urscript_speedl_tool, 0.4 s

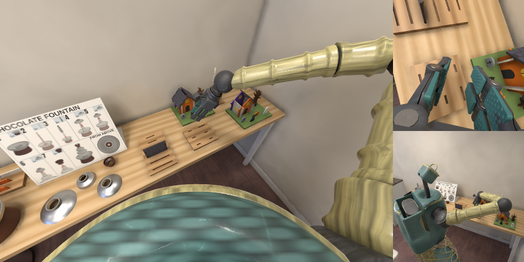R 0 518 526, -48 87 9, 5 -8 100, 36. Base. Head -1 51. Camera 696, 0 78 63, 100 0 0

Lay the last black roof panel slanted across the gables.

speedl(in_tool([0.106, -0.095, 0.070, 0.43, 0.43, -0.36]), a=5)
rq_move(173)
set_base([0.000, 0.000, 0.000])
set_head([0.00, 0.00])
